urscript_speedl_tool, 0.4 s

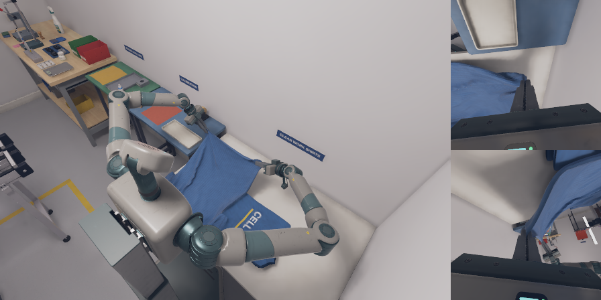R 187 1071 873, -53 52 67, -85 -32 -43, 3. L -120 1071 1142, 48 88 -5, 55 -26 80, 3. Base. Camera 1276, 0 74 67, 100 0 0

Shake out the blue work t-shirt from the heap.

speedl(in_tool([0.035, -0.094, 0.060, 0.05, 0.02, 0.23]), a=5) # right
rq_move(255) # right
speedl(in_tool([0.039, 0.048, 0.100, -0.06, 0.06, 0.02]), a=5) # left
rq_move(255) # left
set_base([0.000, 0.000, 0.000])
